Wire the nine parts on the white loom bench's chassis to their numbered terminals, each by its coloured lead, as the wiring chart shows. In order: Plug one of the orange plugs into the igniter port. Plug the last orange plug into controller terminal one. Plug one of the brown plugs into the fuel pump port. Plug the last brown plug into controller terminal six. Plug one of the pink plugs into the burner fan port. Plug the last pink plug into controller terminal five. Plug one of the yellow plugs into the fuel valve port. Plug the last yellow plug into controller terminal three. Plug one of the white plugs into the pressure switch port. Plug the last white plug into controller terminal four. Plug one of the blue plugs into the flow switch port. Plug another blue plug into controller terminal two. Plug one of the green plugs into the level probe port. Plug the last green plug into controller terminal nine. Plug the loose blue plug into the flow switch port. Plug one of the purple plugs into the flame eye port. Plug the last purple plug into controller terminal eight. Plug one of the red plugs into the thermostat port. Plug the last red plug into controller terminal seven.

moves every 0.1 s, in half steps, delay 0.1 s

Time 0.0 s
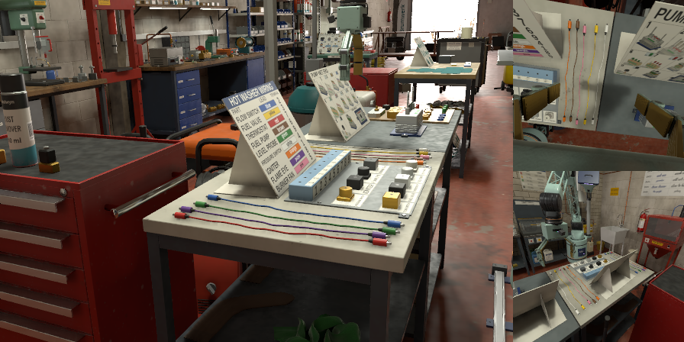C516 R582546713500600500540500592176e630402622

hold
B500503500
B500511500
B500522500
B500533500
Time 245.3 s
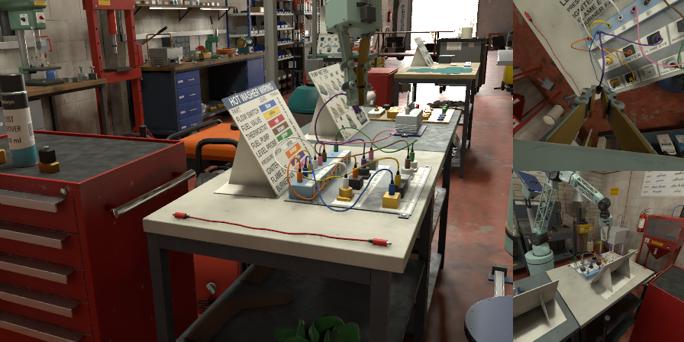C516 R560540573497596472583518553014e667408620

R502494610535486521500
R501502615535488521500
R501508615535488521500
R499514613538486521500
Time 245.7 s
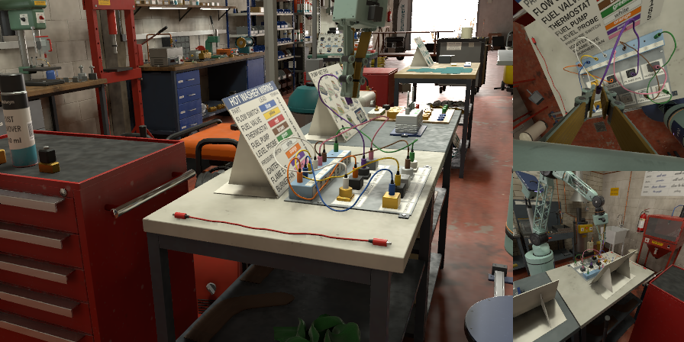C516 R561540597484598492574518564014e677403624

R501518612538486521500
R501522609536488522500
R500528606535488521500
R501532593531490520500
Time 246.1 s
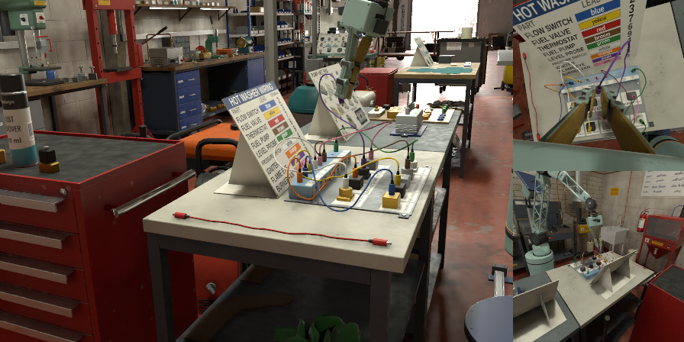C516 R561544617471595509566513574014e683401626

R499536584529490519500
R502538569526492516500
R502538554523492513500
R501538544519494512500
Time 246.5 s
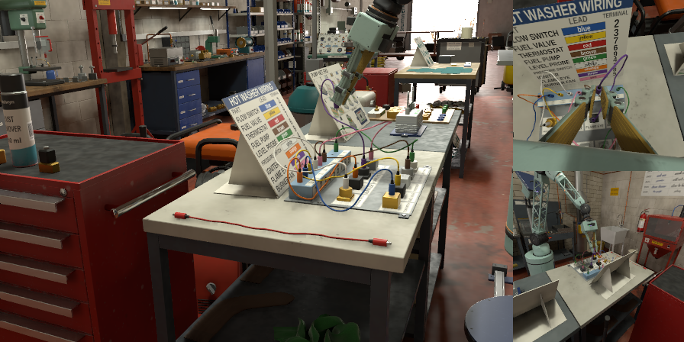C516 R561552634459588522559508580014e685400628

R499540537516494509500
R500544533515496508500
R500550527513496507500
R500552521510496507500
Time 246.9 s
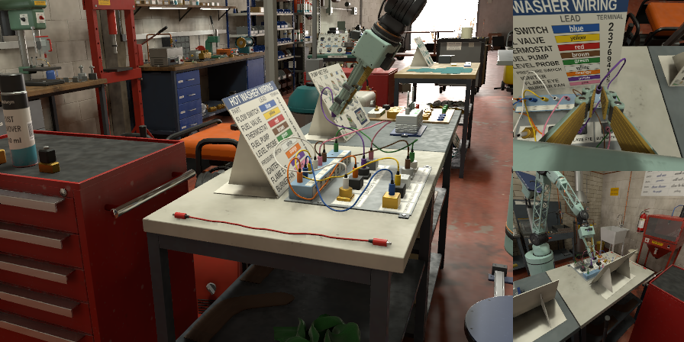C516 R561560641452583529555503583014e681402627

R501558514509496505500
R500560508506498505500
R500558503504498504500
R500558500
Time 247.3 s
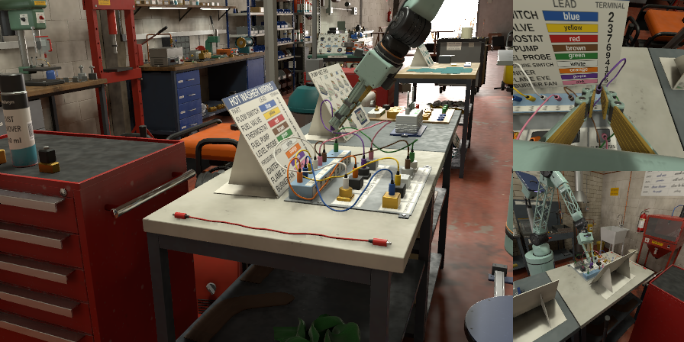C516 R561572644448579532553501585014e671406626

R501554499
R500544500
R500532500
R501520501
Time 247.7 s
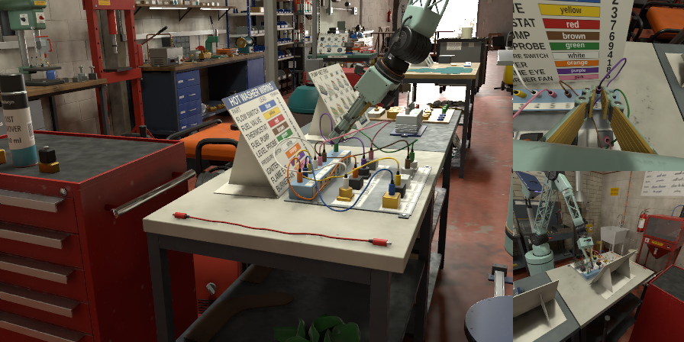C516 R561583644447579533553500585014e659411624

R500510500
hold
hold
hold
hold
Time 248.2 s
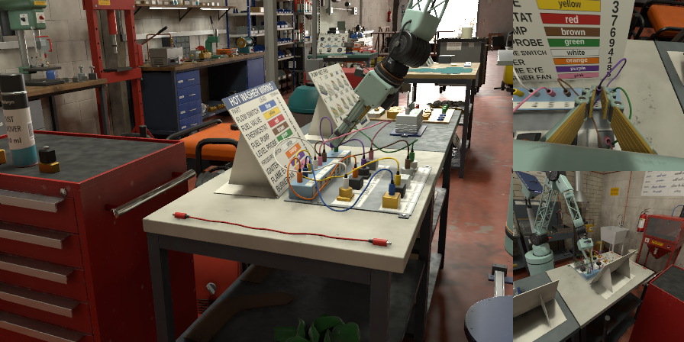C516 R561584644448579532553500585014e657412624

hold
R501508501500500497500
R501514501498500496500
R499516501
R500512500
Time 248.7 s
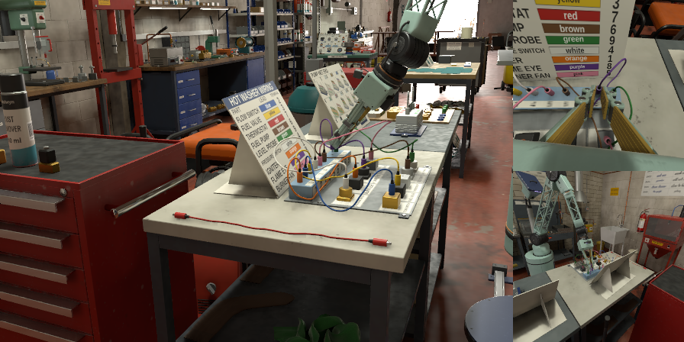C516 R561586644449580532553500585014e656413624

R500512500
R500514500
R500514500
R500516500
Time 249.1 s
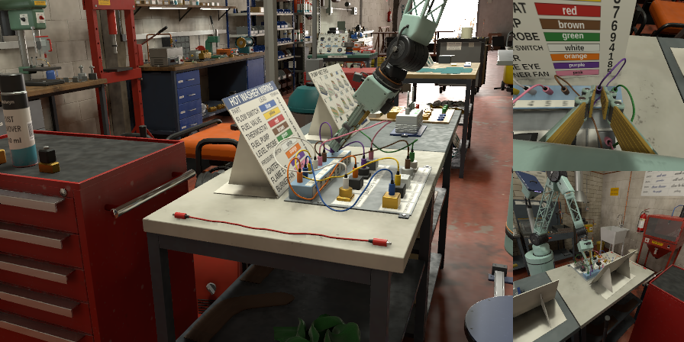C516 R561588644449580532553500585014e654414624

R500520500
R500522500
R500520500
hold
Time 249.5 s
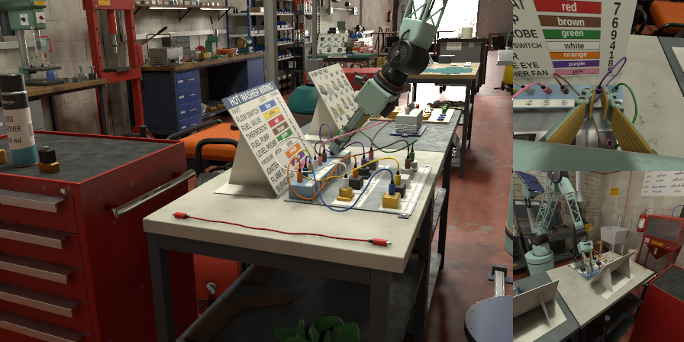C516 R561590644448579532553500585014e651415623

hold
R501506501
R501500501498500496500
R501498501
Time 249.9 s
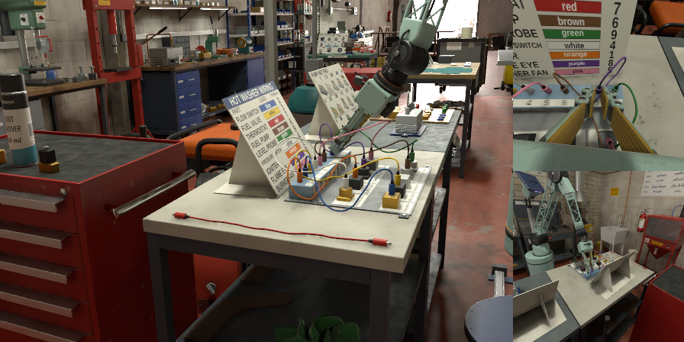C516 R561590644449580532553500585014e652415624

hold
hold
R500500500501502499512
hold
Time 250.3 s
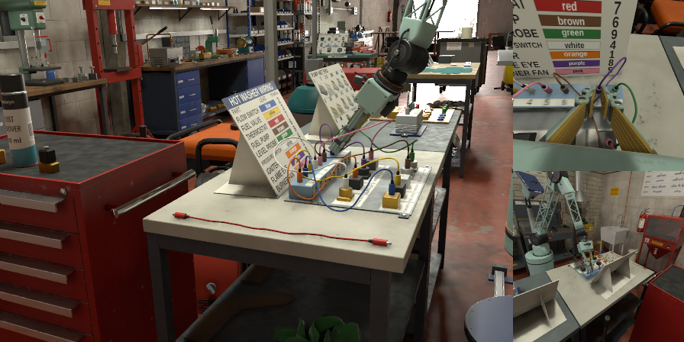C516 R561590644449580532553500585014e652415624

hold
R503496500
R512480492
R525460485
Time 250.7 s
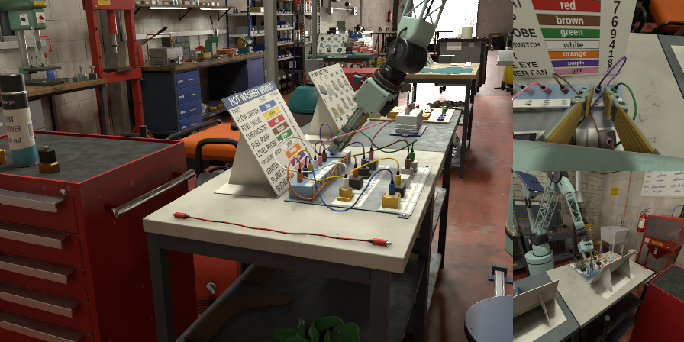C516 R562589644450580532553499585026e654414623

R539440476
R544430473500500500500
R548422468
R551420468
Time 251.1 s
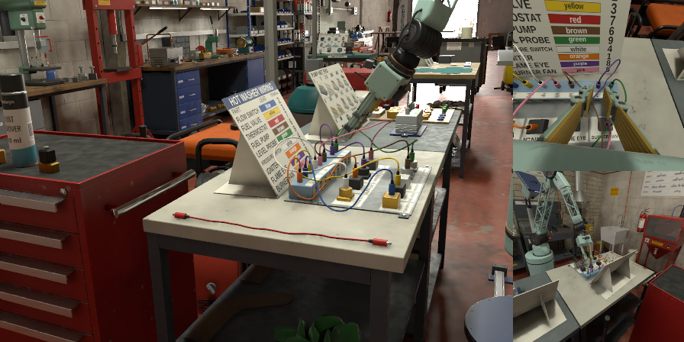C516 R571574638449580532553499585026e673405622

R552418467
R551416462
R534418448500500500500
R511424432
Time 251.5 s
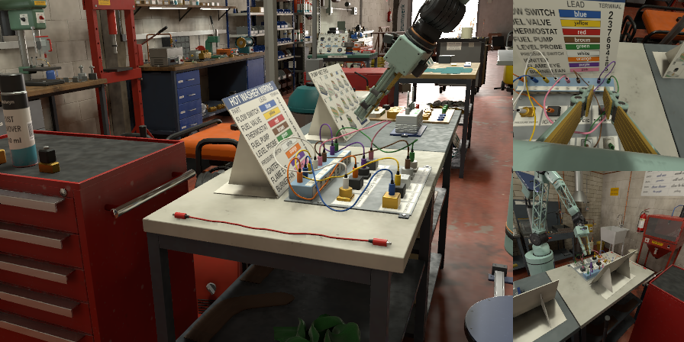C516 R580556629448579532553500585026e696398623

R481440417501498501500
R456454411
R438470408503496503500
R431478410502496504500
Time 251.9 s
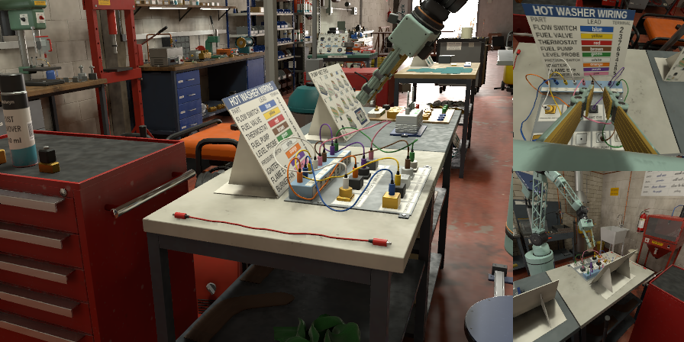C516 R575546614447578533552499585026e699397620

R427484411500496506500
R421486414502496507500
R420490416502494507500
R420494416500494508500
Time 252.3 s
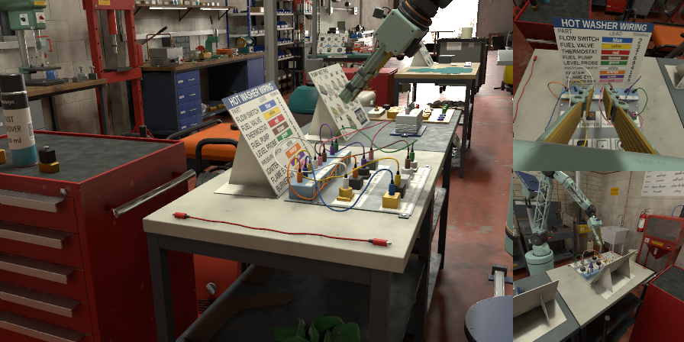C516 R560543596445576534551498586026e688401611

R419494420500494508500
R416496417502494510500
R416498420502494510500
R416500420500494511500
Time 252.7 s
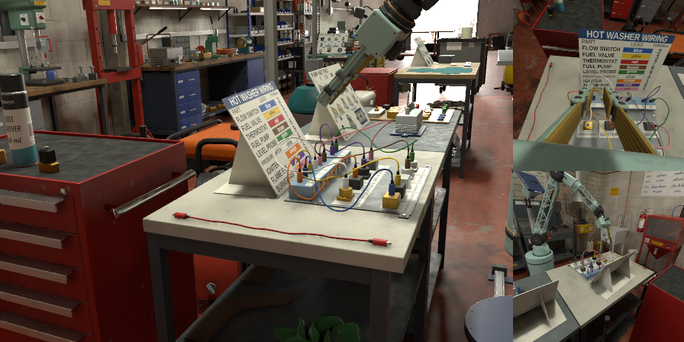C516 R541542577442574534549498587026e672409597

R414500422500494508500
R414504422500494508500
R413508426502494510500
R413512429500494511500
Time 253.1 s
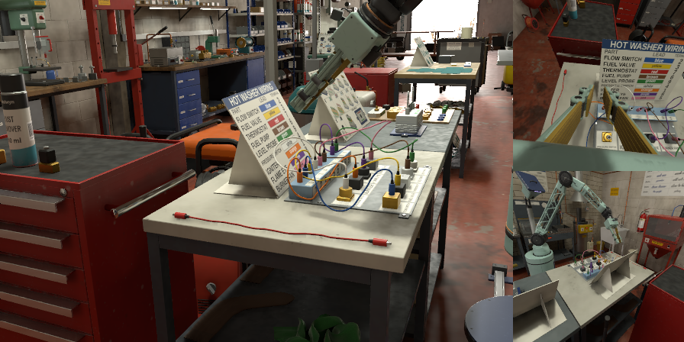C516 R524543560439572534547498588026e659419586

R412516430500494511500
R412518433502494510500
R412524439502492510500
R413530444500492511500
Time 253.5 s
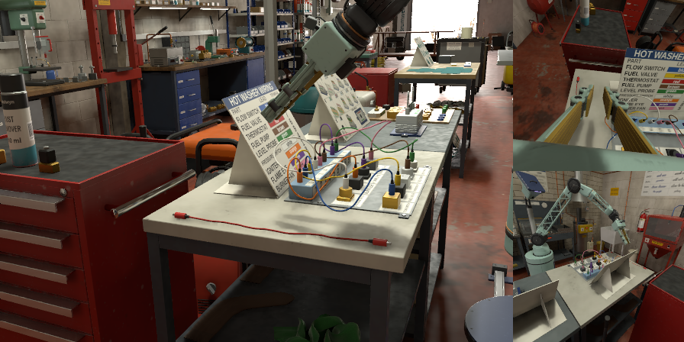C516 R506547546436569533545498589026e646431576

R414534451500494511500
R417540457502494510500
R419546467502494510500
R422550475500494511500
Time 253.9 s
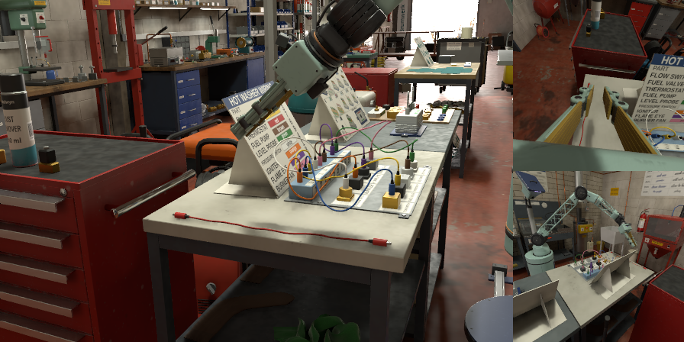C516 R491554538433567533543498590026e636441570

R430554485500494511500
R437556491500494508500
R443558500502494507500
R451560506
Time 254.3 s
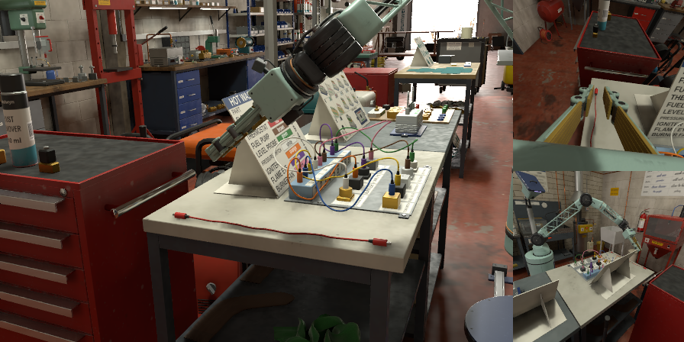C516 R476566535430564533541499591026e623458564

R459558512499496507500
R462556514
R467552518
R470554521
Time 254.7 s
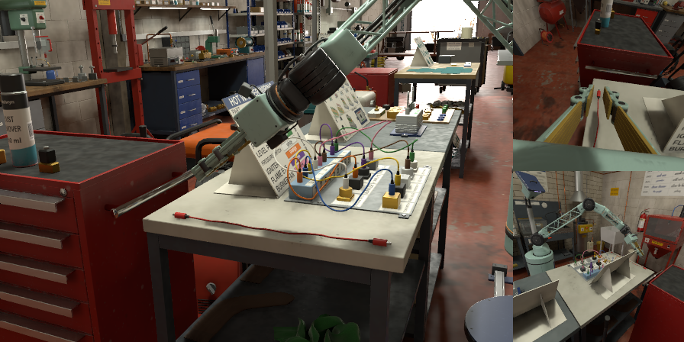C516 R469577537428562532541500591026e618465563

R474550520
R475550518
R475548518
R478542515
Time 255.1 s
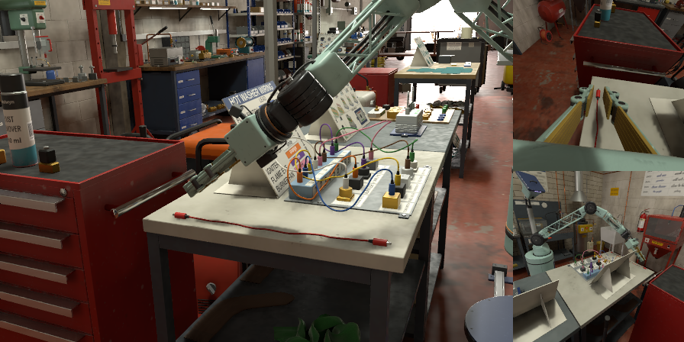C516 R462588542428562532540500592026e610474564

R484532512
R489520509
R493510505
R496508502
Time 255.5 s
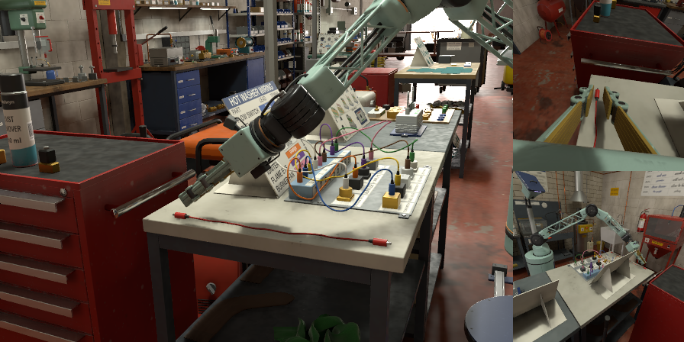C516 R460593544428562531540500592026e608477565

hold
hold
R496510502
R490520505
R485532505
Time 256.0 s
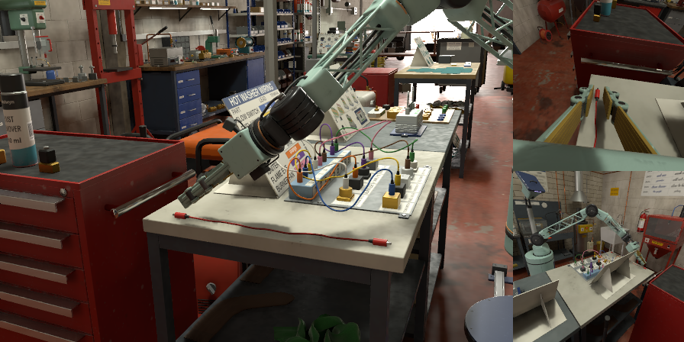C516 R459594544428561531540500592026e607478565

R483532506
R487530505
R490526505501498501500
R493514502
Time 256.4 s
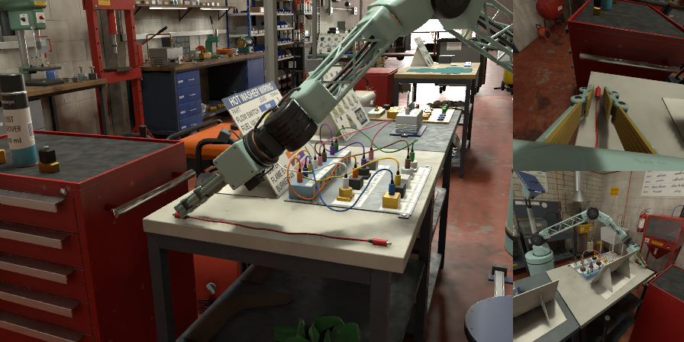C516 R456601545428562532540500592026e604483565

R496508502
hold
hold
hold
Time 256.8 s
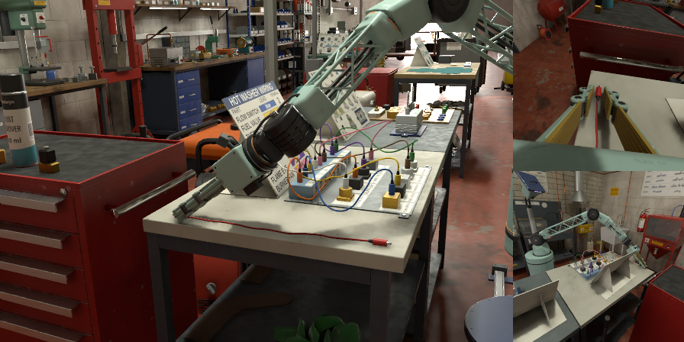C516 R455603545427561531539500592026e603485565

R499502501499500499490
R499502501499500499490
R500502500500500500490
R500502500500500500480
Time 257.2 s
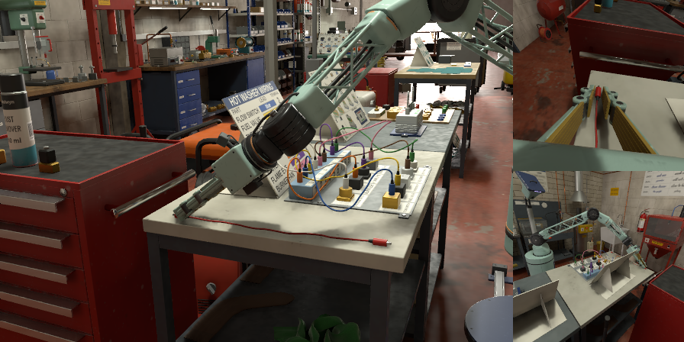C516 R455603545427562531539500592016e603485565

hold
R500502500500500500500
hold
hold
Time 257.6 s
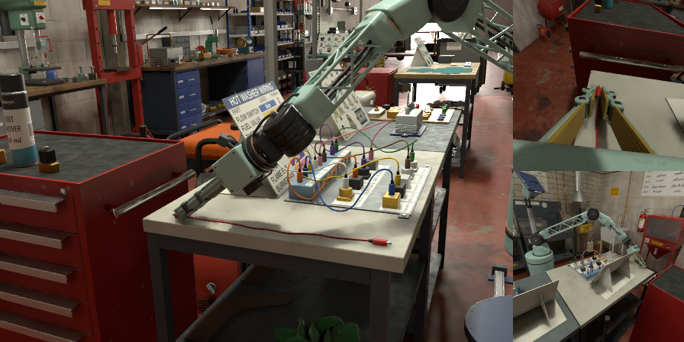C516 R455603545427561531539500592014e603485565

R501478499
R501452496
R511426491
R521416484499500501500
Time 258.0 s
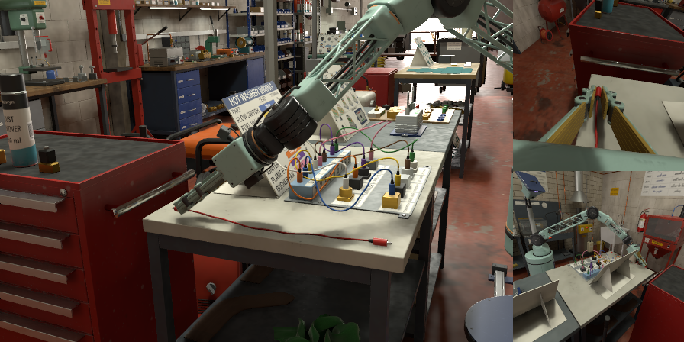C516 R456595544427561531539500592014e606480566

R530412476499500501500
R536414473499500499500
R541416470500500494500
R548414465500500492500
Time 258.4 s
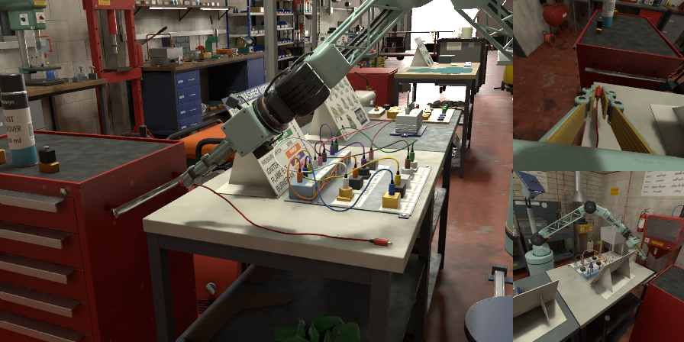C516 R463576539426561529538502593014e615466566

R554414465498502490500
R561416469498502487500
R573422480501502484500
R583430492501502482500
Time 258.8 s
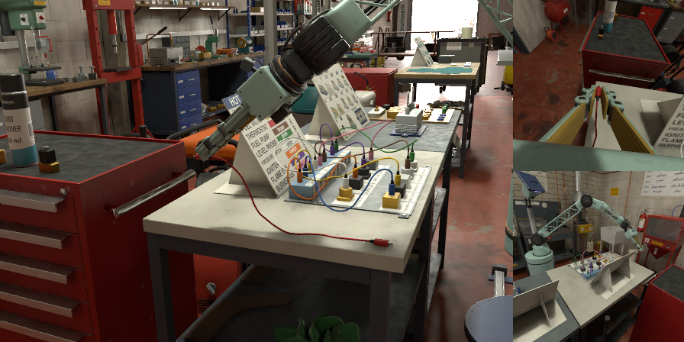C516 R474561533430566528538500593014e622457566

R592444509500502476500
R599454520500502473500
R601464532500502470500
R599472540499502469500
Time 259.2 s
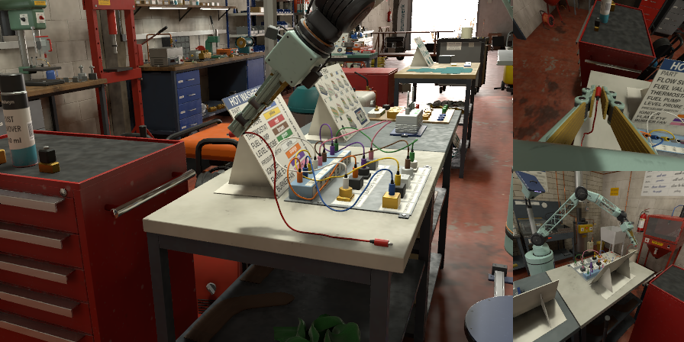C516 R496548536441575528537495593014e638439572

R600480548499502466500
R600484551499502466500
R599488552497502465500
R599490555497504465500
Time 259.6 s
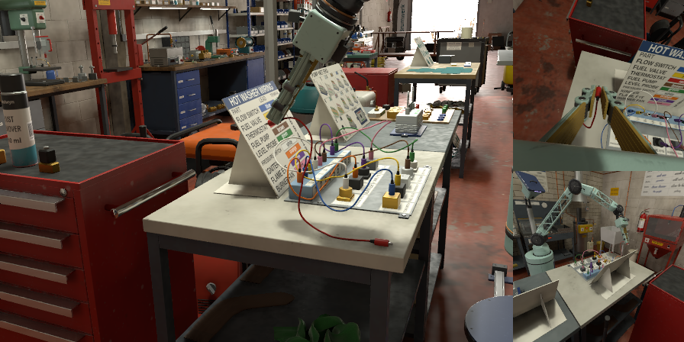C516 R517544546456586526535489593014e647427582

R596494558496502463500
R597498559493502464500
R596500561491502462500
R595500562490502464500
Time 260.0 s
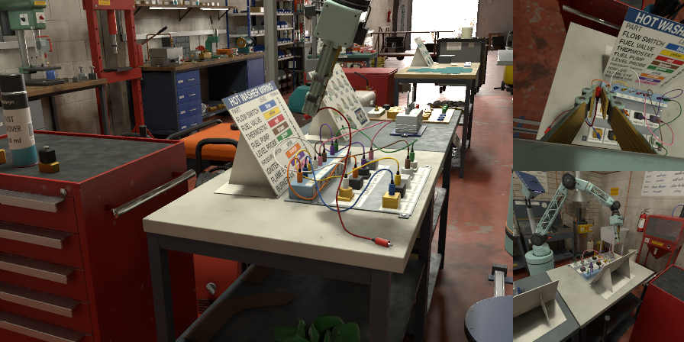C516 R537543559476595522532487594014e654419592

R593504561488502462500
R593506561487504464500
R590510561486504462500
R593514561484504464500
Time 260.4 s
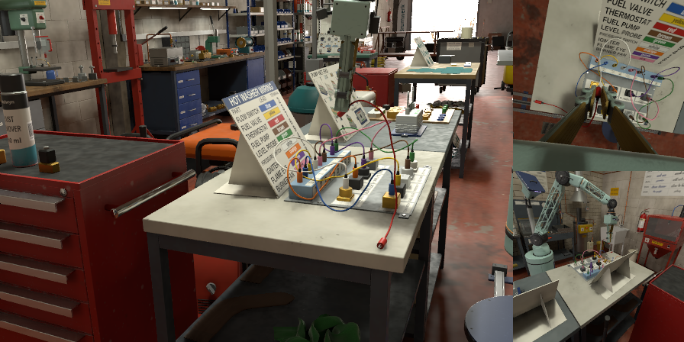C516 R557545571497599513530489595014e659414603

R590518558481504464500
R587522556481504464500
R580530555480506463500
R577536552479506464500
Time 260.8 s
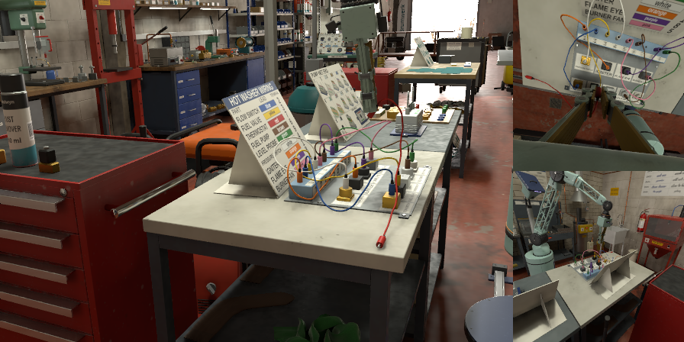C516 R573548582516599501531494595014e661412611

R571542546479508464500
R563548541479508467500
R551556533483508468500
R542560528486508471500
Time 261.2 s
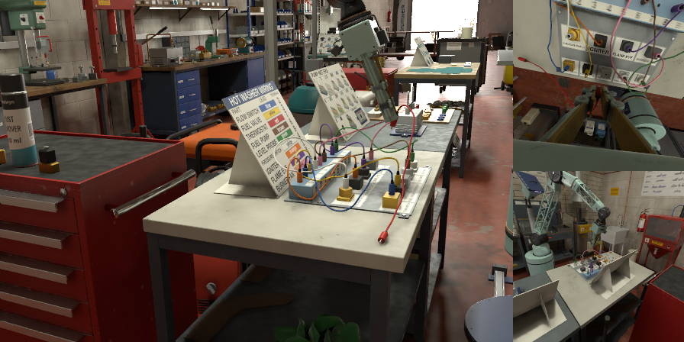C516 R588557591537591484536502593014e655414620

R529564519490506475500
R520564513492504479500
R510560507495502485500
R504556504498502487500
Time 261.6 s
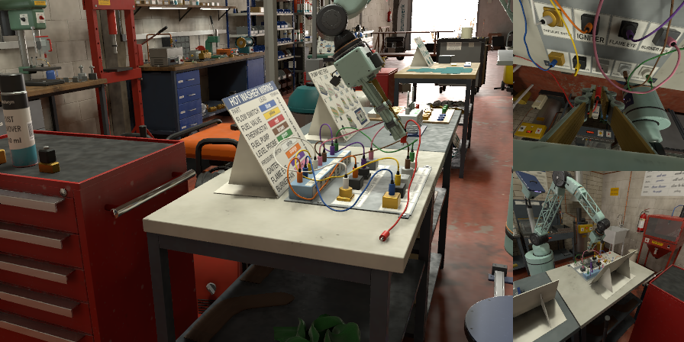C516 R594572595552582475540502592014e637424625

R500556500500500492500
R500554500500500494500
R500546500
R500536500
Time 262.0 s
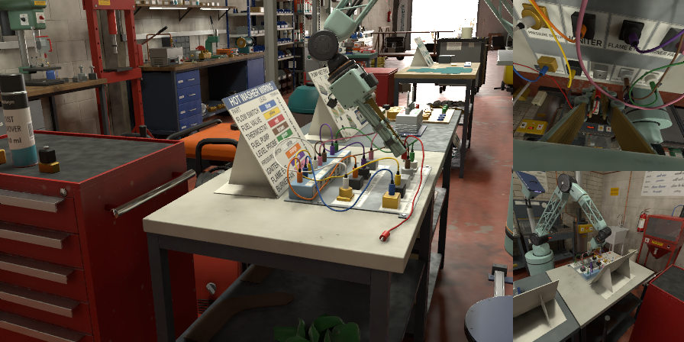C516 R594583595557578475541500591014e627432624

R500522500
R500512500
hold
hold
